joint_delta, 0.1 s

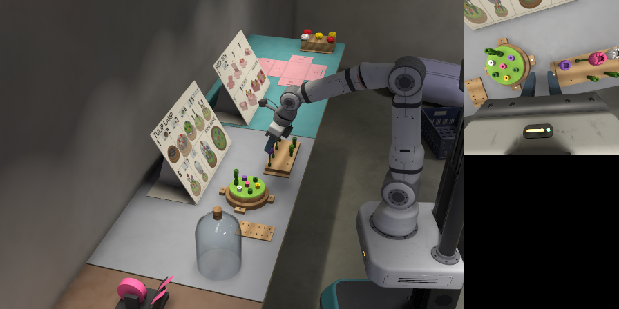R joints 20 1 117 0 42 3, 495 -163 150, 31 -12 -94, -39 -92 -1, 24. Torso joints 332. Camera 546 1463 1209, 4 -83 -56, -100 -4 -1

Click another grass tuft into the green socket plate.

R569487532523482425500
